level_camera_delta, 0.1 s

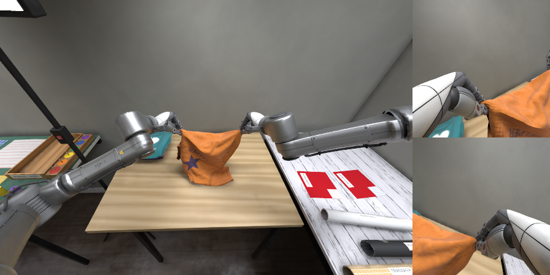R 168 413 529, -23 92 32, 5 -31 95, 0, tips 18 48 133, 25 61 136, 7 55 133, -11 53 131. L -119 408 524, 41 88 26, -11 32 -94, 0, tips 17 -44 135, 22 -59 137, 6 -49 133, -12 -51 132. Base. Camera 677, 0 65 76, 100 0 0

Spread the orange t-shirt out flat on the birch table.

R501479498503496503500t501516493i497484494m500498499r500500500 L500481498502500500500t503473489i500519492m500502499r500500500 B500500500
